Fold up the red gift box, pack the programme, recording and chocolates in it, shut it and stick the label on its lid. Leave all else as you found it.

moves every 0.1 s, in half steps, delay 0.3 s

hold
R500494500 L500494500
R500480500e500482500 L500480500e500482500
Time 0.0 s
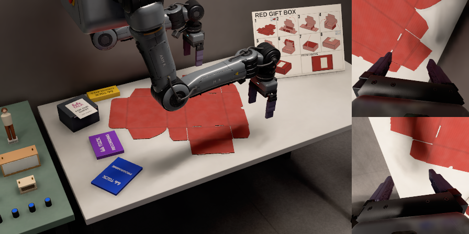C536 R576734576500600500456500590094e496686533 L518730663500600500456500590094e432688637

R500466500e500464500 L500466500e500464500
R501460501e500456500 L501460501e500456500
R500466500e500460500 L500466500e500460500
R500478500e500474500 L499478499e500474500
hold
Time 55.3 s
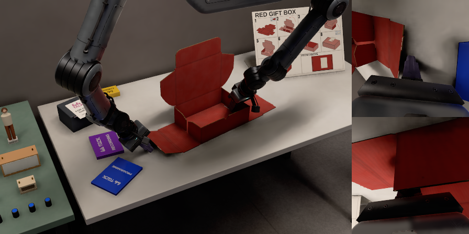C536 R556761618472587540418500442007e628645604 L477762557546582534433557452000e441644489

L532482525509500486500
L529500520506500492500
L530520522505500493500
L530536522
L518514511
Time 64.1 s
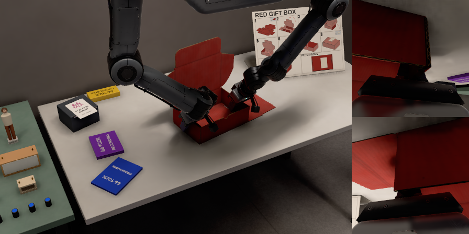C536 R556761618472587540418500442007e628645604 L508759583471586541419500442014e465660529

hold
hold
L505504503500500500507
L505506503
L505510503
L505516503
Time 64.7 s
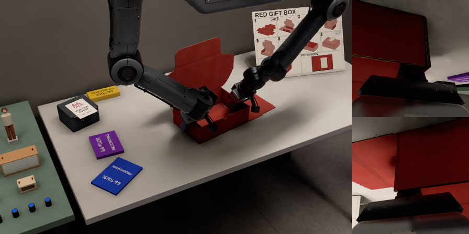C536 R556761618472587540418501442007e628645604 L508759583470586541419499442013e465660530

L505520503
L505520503501500499507
L504522504
L504522504
L502522506
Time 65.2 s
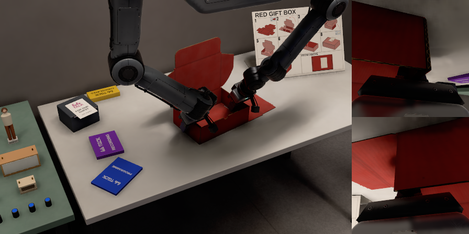C536 R556761618472587540418501442007e628645604 L508760583471587540418500442014e465660529

L502524506
hold
hold
hold
R499506501500500503500 L501516507507500505490e518502514
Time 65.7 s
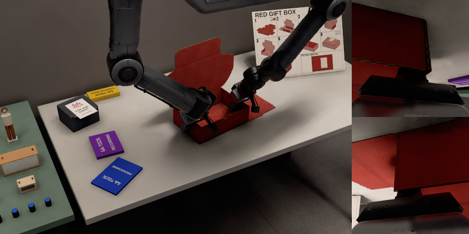C536 R556761618472587540418501442007e628645604 L509760583472588539419500442014e465660528

R499498501500500503523 L498510507
hold
hold
hold
hold
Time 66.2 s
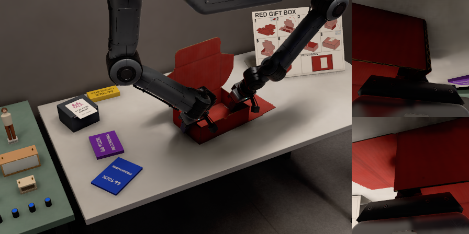C536 R556761618472587540418501442007e629645604 L509760583472588539418500442013e464661529

R497498500
hold
hold
R503496500
R509468495495500497500
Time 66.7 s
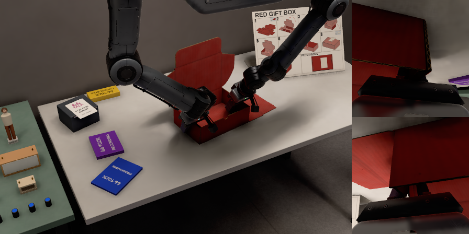C536 R556761618471587540418500442030e629645604 L509760583473588539418500443013e464660530

R513436488488502492500
R516426491482502486500
R520434496477500483470e538454528
R545462521475498484500e534454529
R574492547477498483500
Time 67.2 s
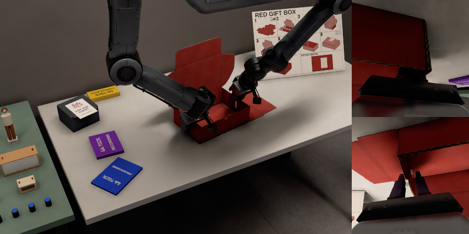C536 R558751616475591534418499443030e634640606 L509760583473588539418500443013e464660529

R586520555478500484500
R584538556481502487500
R583546555484502488500
R579544556484500488500
R576544556484500488500e476504524
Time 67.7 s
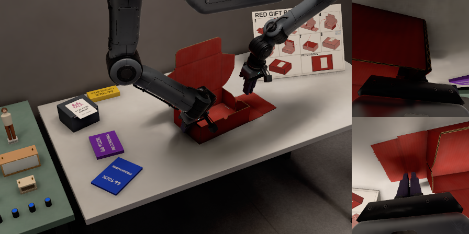C536 R574747625489598515418500442001e643630612 L509760583473588539418500443013e464660529

R573542553485500489500
R543534531
R512526508497500497500
R499522496
R497516497
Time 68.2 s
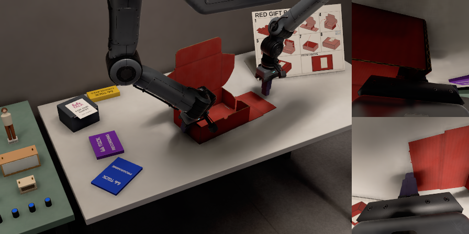C536 R594759640499600501418500443000e638630617 L509760583473588539418500443013e464660530

R496510498
R492506497
R489504494
R485504489
R485502489
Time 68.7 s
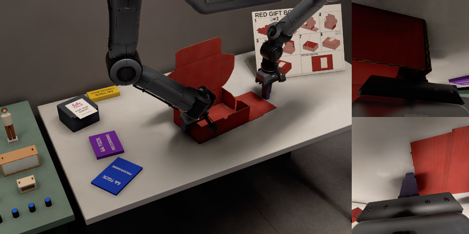C536 R594764639500600500418500443000e634633617 L509760583473588539418500443013e464660530

R486502491
R486496491495498507500
R486490491494498511500
R485480489488500516500
R482470486484500522500
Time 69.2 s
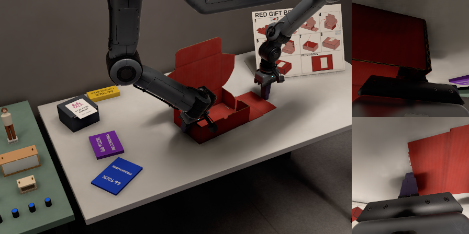C536 R593763639501600501418501443000e633634617 L509760584473588539418500443013e464660529

R478464484484498525500
R474462480484498522500
R468462475486500520500
R462464472487500519500
R459470469488498516500
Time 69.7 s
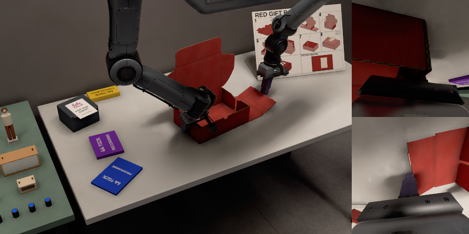C536 R591756638486598490419483444000e639630617 L509760583473588539418500443013e464660529

R468480475489498515500
R504494502486500518500
R537510524484500522500
R546532531486500520500e463516519
R538552528487500519500e433530530
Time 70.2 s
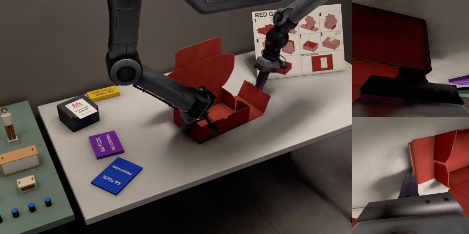C536 R584748632471594480423465446000e643626617 L509761583473588539418500443013e464660529

R524554521490500516500e416542526
R512548511494500511500e416546513
R503536503497500505500e436536503
hold
hold
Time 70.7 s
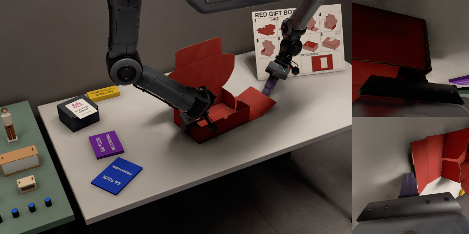C536 R593759639455584469431446452000e629632622 L509760583473588539418500443013e464660529

hold
hold
R485488486491502511500
R469476471484504522500
R462468469484502522500
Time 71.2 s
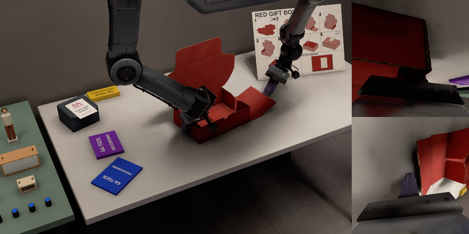C536 R593762639454583468432444452000e621637622 L509761583473588539418500443013e464660529

R463468474487500519500
R463482476490500516500
R469500480492500509500
R471524480
R470538478
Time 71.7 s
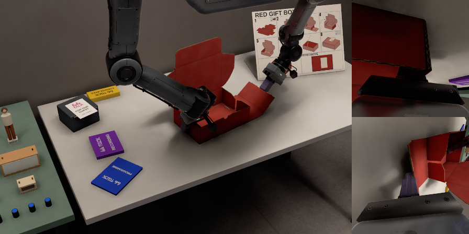C536 R585756632441570460442428461000e621637622 L509761583473588539418500443013e464660529

R471518480
R489482491500500500540
R491466492500500500540
R481464490501500501540
R482476492501500501540
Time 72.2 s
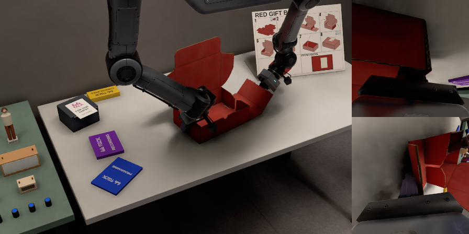C536 R578759628439567458445426463000e613642620 L509761583473588539418500442013e464660529

R490492495500500500540
R496500498500500500540
R500502500500500500528
hold
hold
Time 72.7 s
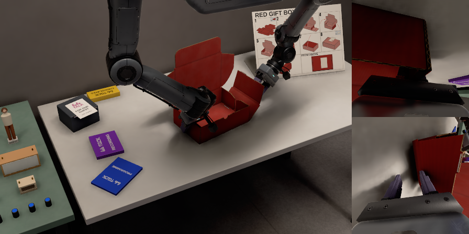C536 R576753626439567458445426462055e625637619 L509760583472588539418500442013e464660529

hold
R497498500
R482494489
R467488478
R459488472
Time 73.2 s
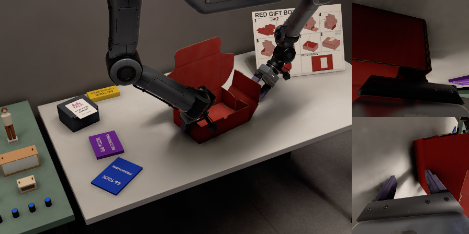C536 R576753626439567458445426462076e625637619 L509761583473588539418500442013e464660529

R459488472500500500490
R462476475
R469466480
R485476489
R495492497
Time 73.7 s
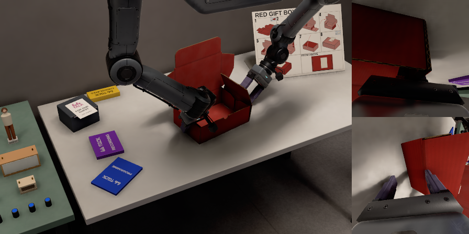C536 R566750620439567458445426462076e629637617 L509761584473588539418500442013e464660529

hold
hold
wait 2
R491494492506500492500
R480488486513500481491
R474494483517500474500
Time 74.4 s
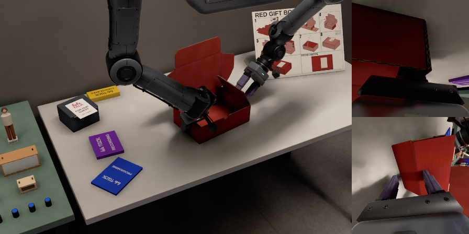C536 R563746618439567458445426462066e634635615 L509761584473588539418500443013e464660529

R475502484520500471487
R475510484522500470500
R481518487522502467500
R484526488522502467500
R491536492522500467500
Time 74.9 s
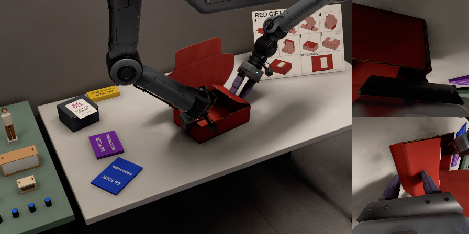C536 R559744615452581467433442454052e638633614 L509761584473588539418500442013e464660529

R500540497520500469500
R505538503522500470495
R507530507529500482500
R505522512534502496491
R508518512535502504500e514500485
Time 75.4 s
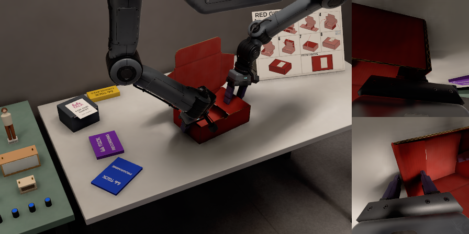C536 R555752613478597486420474446053e631639613 L509760584473588539418500442013e464660529

R503514513537502505497e509502486
R502514514538504509500e505508485
R503512513536504514495e500512482
R505508514533502516500
R503504513527500516500
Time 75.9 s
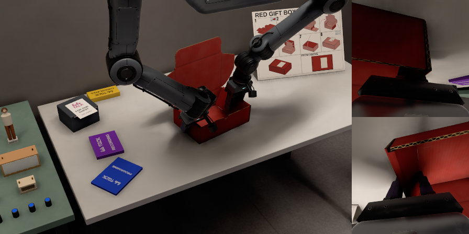C536 R556758615483597516418495443041e630641609 L509760584473588539418500442013e464660529

R506502513518500508500
R506502510508500503472
R506502510
R509502510503500497500
hold
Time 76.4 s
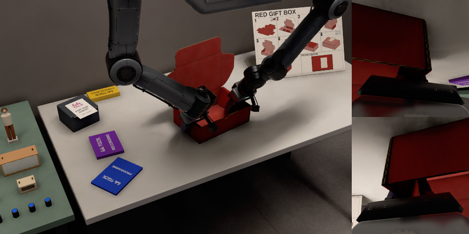C536 R556759616471587540417499444037e630644604 L509760584473588539418500442013e464660530

hold
hold
R499502501
R499500501
R499498501
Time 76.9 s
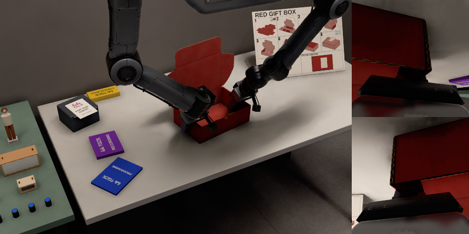C536 R557759617471587541417499444015e631644604 L509760584473588539418500442013e464660530

R499496501500500500492
hold
hold
R497502500500502500500
R497502500500502500504
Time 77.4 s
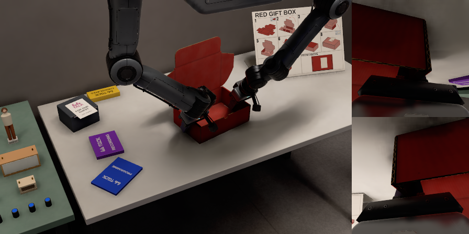C536 R557759618471586541418500443013e631644604 L509760584473588539418500442013e464660530

hold
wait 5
R499504499499502501507 L497510500507500505507
R499508499
R499512499
R499516499
